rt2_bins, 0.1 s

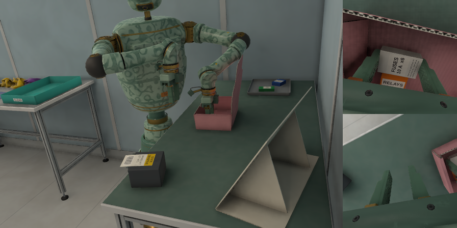R 424 -102 191, 0 -1 -100, -44 90 -1, 30. L 406 94 35, -1 0 -100, -64 77 1, 64. Base. Camera 1439 -661 595, -82 43 -38, 50 86 -12

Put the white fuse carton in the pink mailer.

0 128 128 128 128 128 128 186 129 128 124 128 128 128 146 128 128 128
